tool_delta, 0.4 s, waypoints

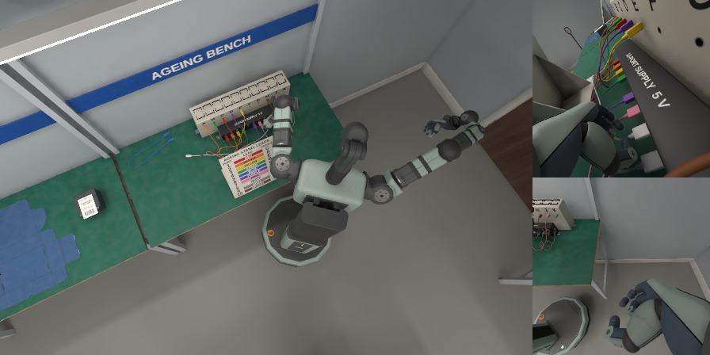R 805 1371 656, -55 71 -45, 2 55 84, 10, tips 15 24 91, 14 56 92, 5 36 62, -8 34 55. L 45 1676 854, -5 97 22, 72 -12 69, 7, tips 14 -26 90, 15 -54 92, 5 -36 62, -8 -34 56. Base. Camera 2523, 2 95 30, 100 -2 0

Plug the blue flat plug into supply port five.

R500499500500500500499i500500500m500500500r500500500 L555495354503515520501t500500500i500500500m500500500r500500500
